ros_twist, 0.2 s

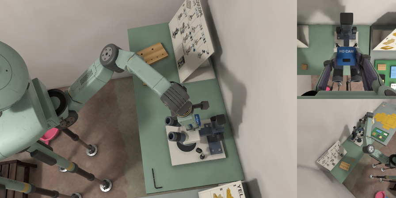R 687 -342 320, 25 -10 -96, -35 -94 0, 45. Base. Camera 459 -617 1295, 11 41 -90, 88 -46 -10

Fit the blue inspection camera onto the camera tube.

twist: {linear: {x: 0.002, y: -0.003, z: -0.043}, angular: {x: 0.00, y: 0.00, z: 0.00}}
gripper: {position: 0.034}
cmd_vel: {linear: {x: 0.000, y: 0.000}, angular: {z: 0.00}}
